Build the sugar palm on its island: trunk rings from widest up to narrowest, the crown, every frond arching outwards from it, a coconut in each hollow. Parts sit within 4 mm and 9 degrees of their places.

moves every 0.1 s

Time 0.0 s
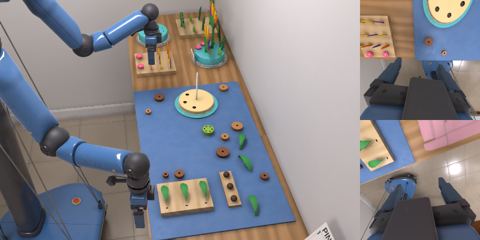C543 R473798456500600500498500400094e403753493 L471793669500600500498500400094e400758640

hold
B502500502
B506500509
B511500518
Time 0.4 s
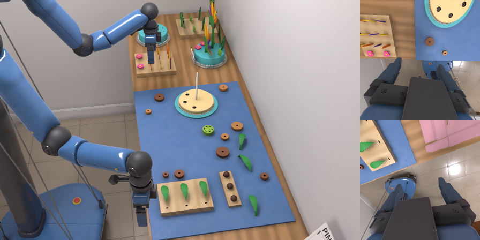C543 R476798459500600500500500400094e405753494 L470793671500600500499500400094e401758640

B516500527
B521500534
B526500540
B529500545
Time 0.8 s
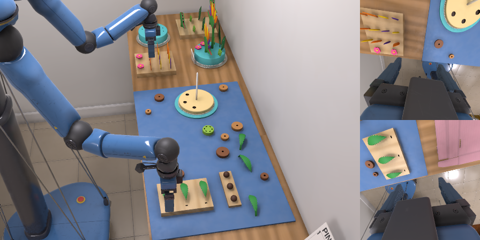C543 R498798474500600500511500401094e421753500 L469793684500600500510500401094e402758646

B531500549
B531500551
B532501552
B531501550
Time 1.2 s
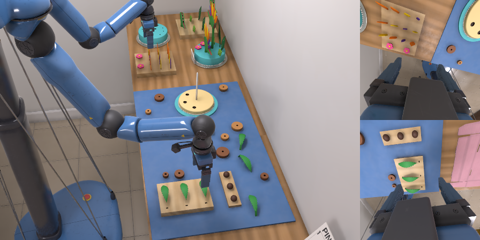C543 R525799500500600500526500403094e445753514 L464793703500600500526500403094e404758655

B529501547
B527500543
B524500538
B519500531
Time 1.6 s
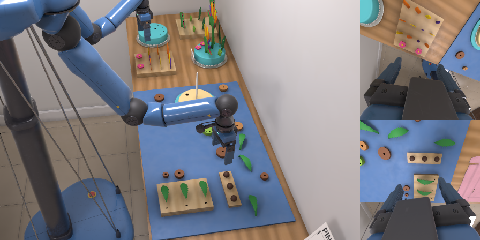C543 R544799525500600500538500408094e464753529 L458793719500600500538500407094e404758663

B514500523
B508500514
B503500506
hold
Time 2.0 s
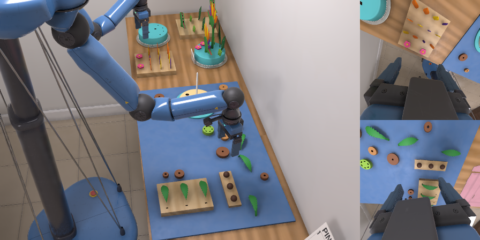C543 R549799532500600500541500409094e470753535 L455793723500600500541500409094e403758666

hold
hold
hold
hold
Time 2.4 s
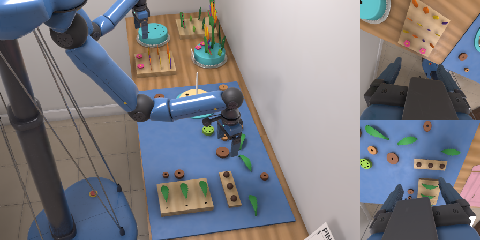C543 R548798532500600500541500409094e469753535 L455793722500600500541500409094e403758666

hold
hold
hold
hold
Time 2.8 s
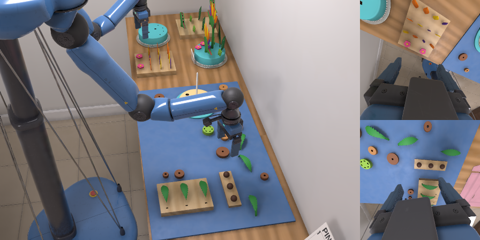C543 R548798532500600500541500409094e470753535 L455793722500600500541500409094e403758666

R500497505500500499496 L502498493501500498496
R500493513501501496500 L505497485502500496500
R501487524503504488500 L510494473503501492500
R503481534504507480496 L514491462504502488500
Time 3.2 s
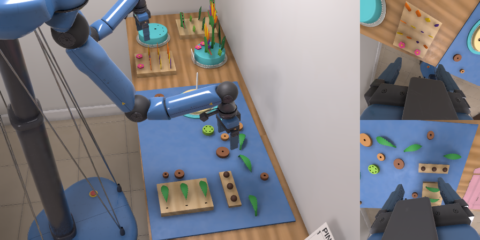C543 R549795538509600502539498408090e466756536 L458792716507600503541500409093e401760660

R504476541507510473500 L516489453505502485500
R504472546510511468496 L518487448505502484496
R503471546511510469500 L519487447506502483500
R503473543510508473496 L520487447506502483496
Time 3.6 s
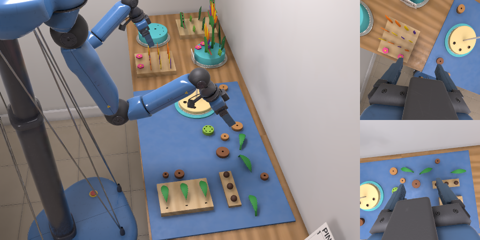C543 R550782559555583510521498402078e447764541 L466786691533594513537499407082e390766645

R503480533507505481500 L520487448506502483500
R502487522504502490496 L520487448506501484496
R501494511 L520488449506501484500
R500498504500500499496 L518488453506502485496
